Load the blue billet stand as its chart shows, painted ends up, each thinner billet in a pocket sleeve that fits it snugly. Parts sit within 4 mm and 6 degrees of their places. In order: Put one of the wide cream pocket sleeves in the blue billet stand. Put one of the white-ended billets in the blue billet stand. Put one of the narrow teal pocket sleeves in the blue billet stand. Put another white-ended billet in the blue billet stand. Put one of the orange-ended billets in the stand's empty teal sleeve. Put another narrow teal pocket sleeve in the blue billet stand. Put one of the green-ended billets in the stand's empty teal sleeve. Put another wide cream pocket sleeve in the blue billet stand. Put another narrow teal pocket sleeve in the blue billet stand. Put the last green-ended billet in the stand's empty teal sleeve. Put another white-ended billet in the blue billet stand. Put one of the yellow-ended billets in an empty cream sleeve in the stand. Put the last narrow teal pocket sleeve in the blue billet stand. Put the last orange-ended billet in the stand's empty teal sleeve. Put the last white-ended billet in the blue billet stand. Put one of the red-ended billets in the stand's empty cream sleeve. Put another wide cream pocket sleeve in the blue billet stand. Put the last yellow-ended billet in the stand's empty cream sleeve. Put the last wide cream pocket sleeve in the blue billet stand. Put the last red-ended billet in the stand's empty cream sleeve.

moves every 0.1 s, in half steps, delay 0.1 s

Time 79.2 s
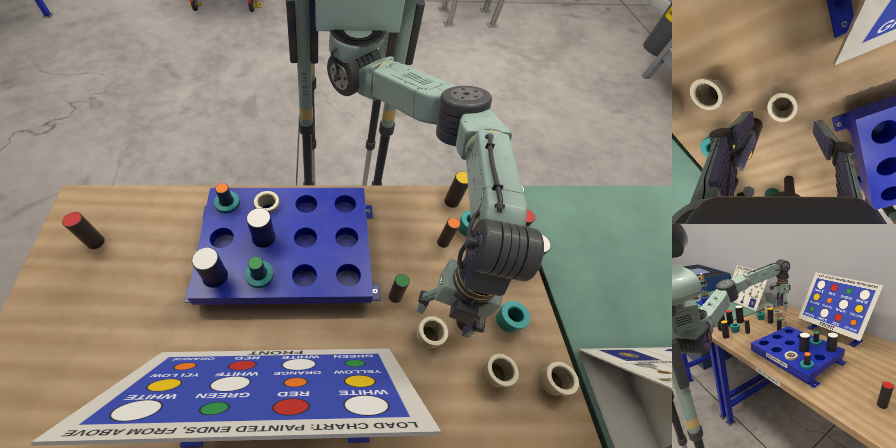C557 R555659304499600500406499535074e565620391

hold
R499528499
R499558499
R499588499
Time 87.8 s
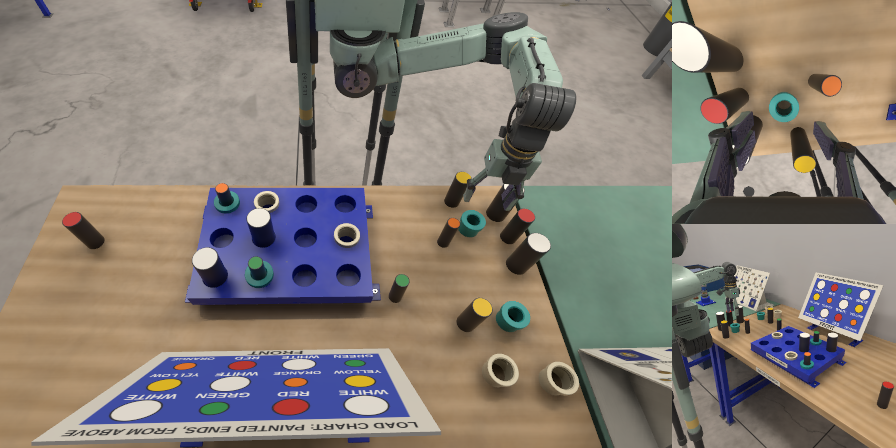C557 R589662372500600500400500510075e603621459

R500578500e508534509
R500568500e507532507
R500552500e504522504
R500536500
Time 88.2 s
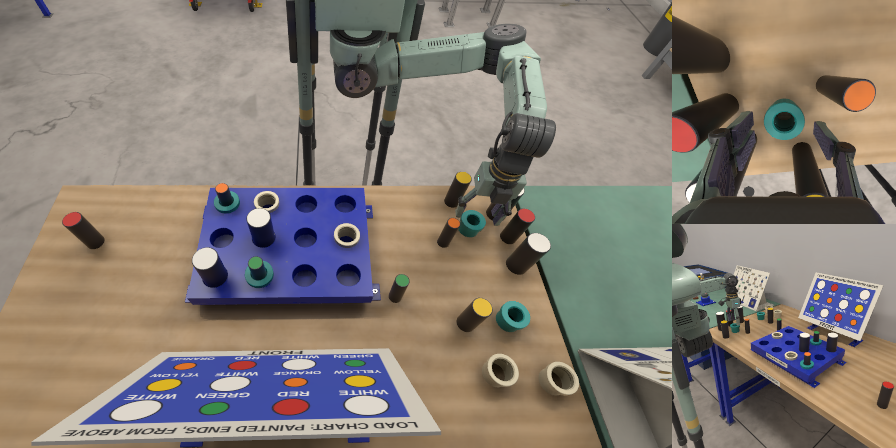C557 R589678372500600500400500510075e605628461

R497516500
hold
R500500500
hold
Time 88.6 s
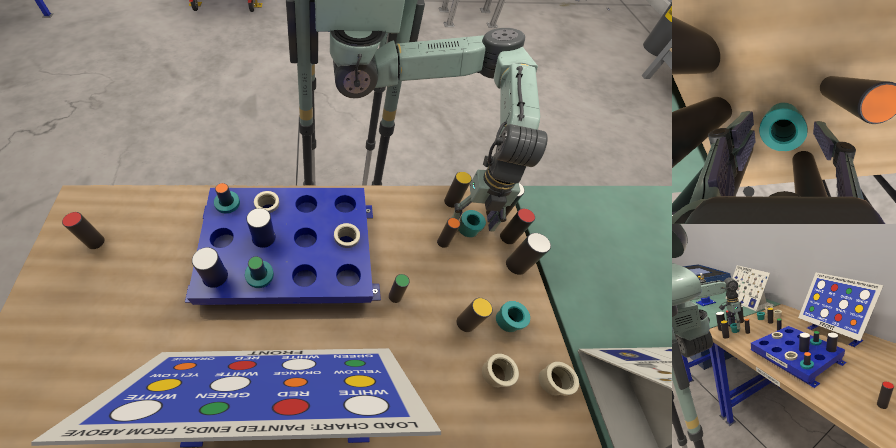C557 R589681372500600500400500510075e605629461

R500500500500500500473
R500500500
hold
hold
hold
